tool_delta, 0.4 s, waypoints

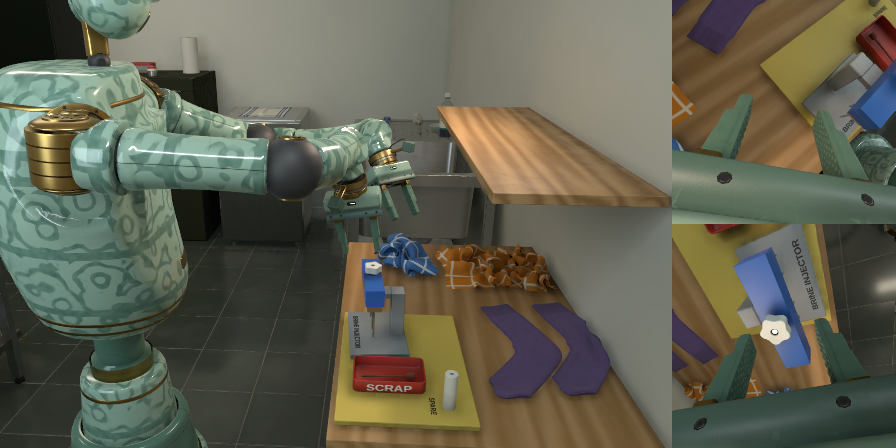R 52 454 1079, 17 98 7, -98 16 13, 54. L 164 451 1279, 35 79 -50, -82 0 -57, 56. Base. Camera 696, 0 35 94, 100 0 0

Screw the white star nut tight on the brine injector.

R519520476515488474500 L500500500 B500500500
